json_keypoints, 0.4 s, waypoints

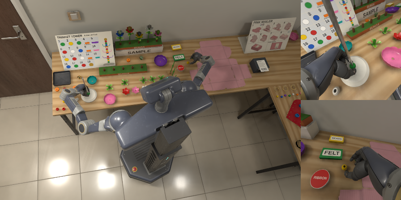R 460 -623 50, 23 35 -91, 83 -55 0, 25, tips 15 19 125, 15 74 125, 6 43 74, -10 40 66, -22 40 59. L 555 285 42, -23 -35 -91, -83 55 0, 10, tips 16 -29 124, 15 -62 125, 7 -44 68, -10 -41 60, -21 -40 55. Base. Camera -286 340 1685, 32 -26 -91, -47 -88 8
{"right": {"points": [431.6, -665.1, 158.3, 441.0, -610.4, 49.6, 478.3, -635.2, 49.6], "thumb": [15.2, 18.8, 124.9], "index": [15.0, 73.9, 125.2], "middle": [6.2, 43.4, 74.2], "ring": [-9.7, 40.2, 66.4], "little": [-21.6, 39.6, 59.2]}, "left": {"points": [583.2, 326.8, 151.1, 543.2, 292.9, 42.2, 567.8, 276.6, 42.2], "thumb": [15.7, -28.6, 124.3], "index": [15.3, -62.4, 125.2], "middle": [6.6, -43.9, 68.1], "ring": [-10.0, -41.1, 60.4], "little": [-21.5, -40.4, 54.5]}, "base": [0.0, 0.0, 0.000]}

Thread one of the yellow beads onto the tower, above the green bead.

{"right": {"points": [439.9, -652.2, 124.6, 449.4, -597.5, 15.8, 486.7, -622.4, 15.8], "index": [15.0, 74.1, 124.9], "middle": [6.2, 43.5, 74.6], "ring": [-9.7, 40.2, 66.6], "little": [-21.4, 39.7, 58.4]}, "left": {"points": [583.2, 326.8, 151.4, 547.2, 290.2, 42.4, 563.8, 279.2, 42.5], "thumb": [16.4, -33.7, 123.3], "index": [15.4, -58.5, 124.2], "middle": [6.5, -43.9, 68.3], "ring": [-10.2, -41.4, 60.0], "little": [-21.1, -40.4, 54.5]}}
